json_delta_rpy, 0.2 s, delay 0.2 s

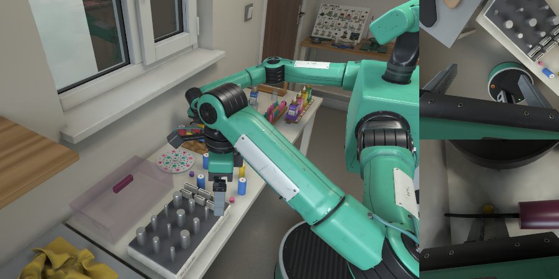R 745 -124 18, -1 -43 -90, -100 6 -2, 16. L 420 556 314, 1 1 -100, 35 -94 -1, 110. Base. Camera 255 1016 783, 31 -77 -56, -93 -38 0

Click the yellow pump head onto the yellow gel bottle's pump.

{"right": {"position": {"x": -0.9, "y": 10.1, "z": 14.3}, "grip": 0.00}, "left": {"position": {"x": 0.3, "y": 0.3, "z": -0.3}}}
